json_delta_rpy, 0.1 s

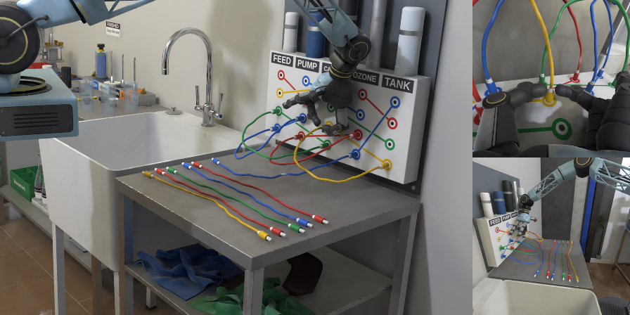R 898 125 997, 0 39 -92, -30 88 37, 12, tips 0 -19 158, 30 119 161, 0 17 160, -30 119 162. Base. Camera -33 -1335 1436, 40 87 -30, 91 -40 5

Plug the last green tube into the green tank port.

{"arm": {"grip": 0.11, "ring": {"ring_x": 0.0, "ring_y": 1.6, "ring_z": -2.0}}}
